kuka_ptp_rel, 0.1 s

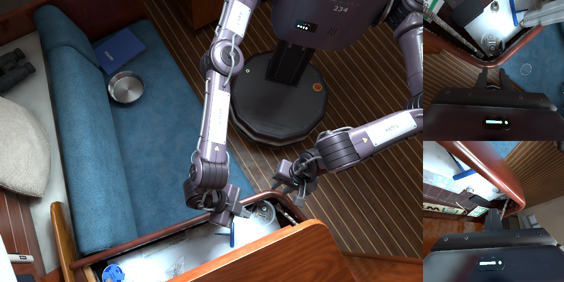R joints 94 5 -117 20 -57 65 38, 705 -69 815, 3 67 -74, -100 4 0, 0. L joints 91 17 -81 71 -82 -7 -45, 604 14 814, 22 -19 -96, -17 -97 16, 25. Torso joints 537. Camera 795 -142 1760, -28 -8 -96, -26 97 -1

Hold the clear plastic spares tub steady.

R: PTP_REL {A1 0.00, A2 -0.25, A3 -0.50, A4 -0.37, A5 0.39, A6 0.49, A7 0.37}
L: PTP_REL {A1 1.66, A2 -3.98, A3 -3.82, A4 -6.71, A5 0.98, A6 3.76, A7 -3.40}
